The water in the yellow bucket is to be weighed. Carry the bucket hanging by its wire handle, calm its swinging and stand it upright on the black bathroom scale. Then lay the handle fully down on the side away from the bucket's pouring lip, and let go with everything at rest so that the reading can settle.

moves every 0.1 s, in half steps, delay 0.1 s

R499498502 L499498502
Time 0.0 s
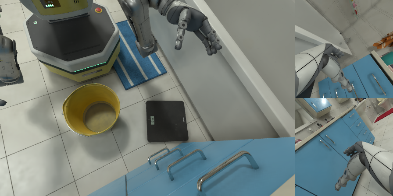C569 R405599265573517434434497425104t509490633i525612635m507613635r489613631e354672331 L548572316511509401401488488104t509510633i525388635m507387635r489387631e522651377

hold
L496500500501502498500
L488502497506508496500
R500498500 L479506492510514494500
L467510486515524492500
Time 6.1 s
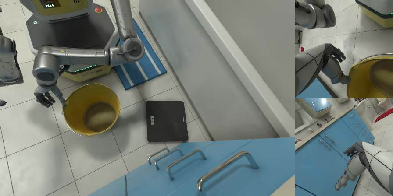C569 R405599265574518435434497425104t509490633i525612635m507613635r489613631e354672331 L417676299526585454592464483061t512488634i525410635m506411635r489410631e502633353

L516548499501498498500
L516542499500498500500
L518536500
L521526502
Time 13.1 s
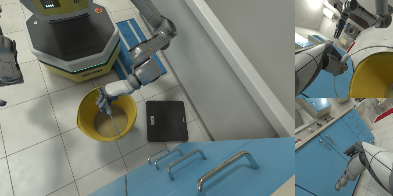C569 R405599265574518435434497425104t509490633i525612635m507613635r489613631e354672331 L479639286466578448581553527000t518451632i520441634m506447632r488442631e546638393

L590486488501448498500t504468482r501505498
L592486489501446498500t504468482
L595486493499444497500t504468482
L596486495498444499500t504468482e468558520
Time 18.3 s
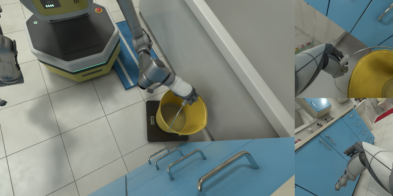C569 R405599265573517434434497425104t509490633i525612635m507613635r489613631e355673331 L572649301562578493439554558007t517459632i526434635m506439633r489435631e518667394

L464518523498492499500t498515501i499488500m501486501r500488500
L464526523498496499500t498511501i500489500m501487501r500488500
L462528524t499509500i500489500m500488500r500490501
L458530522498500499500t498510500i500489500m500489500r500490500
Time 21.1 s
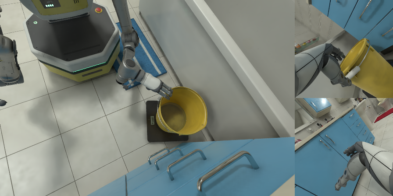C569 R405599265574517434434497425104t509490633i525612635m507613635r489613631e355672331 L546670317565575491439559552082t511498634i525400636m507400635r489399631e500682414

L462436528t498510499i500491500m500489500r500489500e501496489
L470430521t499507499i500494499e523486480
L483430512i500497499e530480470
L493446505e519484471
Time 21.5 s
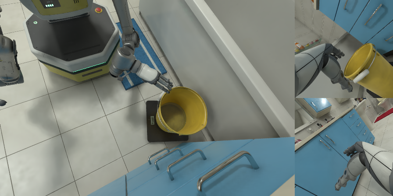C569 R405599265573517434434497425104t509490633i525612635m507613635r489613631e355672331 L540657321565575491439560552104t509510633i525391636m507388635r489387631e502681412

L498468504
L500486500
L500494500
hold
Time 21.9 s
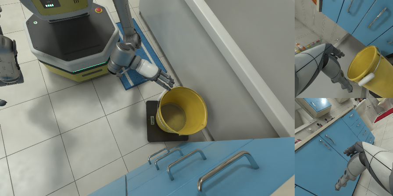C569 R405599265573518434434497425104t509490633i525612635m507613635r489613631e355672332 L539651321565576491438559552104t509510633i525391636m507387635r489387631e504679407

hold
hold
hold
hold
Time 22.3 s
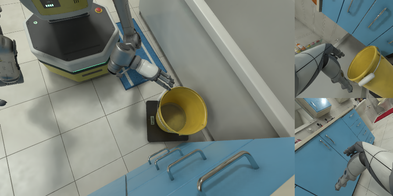C569 R405599265573517434434497425104t509490633i525612635m507613635r489613631e355672332 L539651321565575491438559552104t509510633i525391636m507387635r489387631e504679407

hold
hold
hold
hold
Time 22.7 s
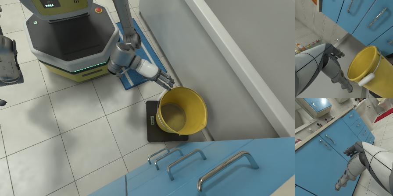C569 R405599265573517434434497425104t509490633i525612635m507613635r489613631e355672332 L539651321565575491438559552104t509510633i525391636m507387635r489387631e504679407

done
